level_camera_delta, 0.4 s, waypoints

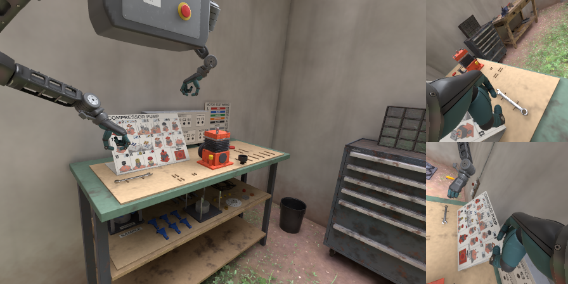R -129 43 1201, 0 100 -1, -100 0 -4, 7, tips 17 31 106, 18 62 107, 7 44 74, -10 40 66. L -397 279 863, 0 100 -1, -96 0 -28, 10, tips 17 -29 107, 18 -65 108, 7 -43 74, -10 -40 66. Base. Camera 425, 2 24 97, 100 -6 0

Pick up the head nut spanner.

R500500500499500500501t499500500i500500500m500500499r500500500 L514524503500446500500t500500500i500500501m500500500r500500500 B500500500
